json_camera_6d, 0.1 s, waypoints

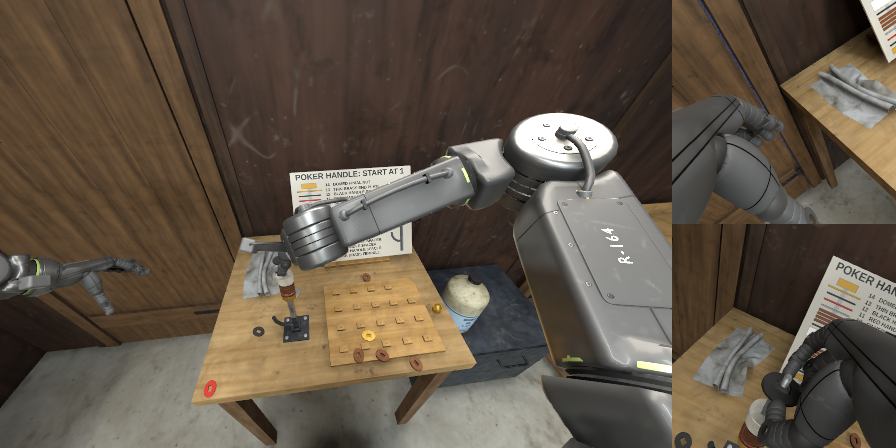R -112 79 459, -37 73 58, -10 -65 75, 12, tips 14 22 90, 15 56 92, 6 37 56, -8 35 50, -18 34 45. L -458 143 492, 34 75 57, -5 62 -78, 81, tips 13 10 103, 18 -89 104, 3 -90 105, -11 -90 102, -24 -88 86. Base. Camera 621, 0 -78 -62
{"right": {"position": [-0.112, 0.079, 0.459], "rotation": [-0.924, -0.223, -0.311, -0.096, -0.651, 0.753], "gripper": 0.012, "thumb": [0.014, 0.022, 0.090], "index": [0.015, 0.056, 0.092], "middle": [0.006, 0.037, 0.056], "ring": [-0.008, 0.035, 0.050], "little": [-0.018, 0.034, 0.045]}, "left": {"position": [-0.458, 0.143, 0.492], "rotation": [0.940, -0.233, -0.249, -0.053, 0.621, -0.782], "gripper": 0.081, "thumb": [0.013, 0.010, 0.103], "index": [0.018, -0.089, 0.104], "middle": [0.003, -0.090, 0.105], "ring": [-0.011, -0.090, 0.102], "little": [-0.024, -0.088, 0.086]}, "base": [0.000, 0.000, 0.000]}

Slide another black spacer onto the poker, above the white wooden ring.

{"right": {"position": [-0.112, 0.098, 0.474], "rotation": [-0.924, -0.223, -0.310, -0.096, -0.651, 0.753], "gripper": 0.009, "thumb": [0.014, 0.023, 0.089], "index": [0.015, 0.052, 0.090], "middle": [0.006, 0.037, 0.056], "ring": [-0.008, 0.035, 0.049], "little": [-0.018, 0.034, 0.045]}, "left": {"position": [-0.457, 0.143, 0.493], "rotation": [0.940, -0.233, -0.249, -0.053, 0.621, -0.782], "gripper": 0.081, "thumb": [0.013, 0.010, 0.103], "index": [0.018, -0.089, 0.104], "middle": [0.003, -0.090, 0.105], "ring": [-0.011, -0.090, 0.102], "little": [-0.024, -0.088, 0.086]}, "base": [0.000, 0.000, 0.000]}
